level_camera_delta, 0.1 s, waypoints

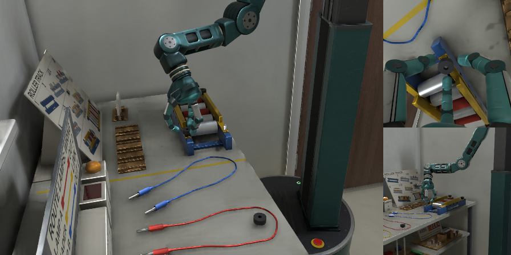R -42 523 1005, -1 100 0, -66 0 75, 43, tips 0 -29 152, 25 14 152, -26 15 152. Base. Camera 603, -2 46 89, 100 5 0

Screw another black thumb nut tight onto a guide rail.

R501502499501420499501t500500500i500501500m500500500 B500500500
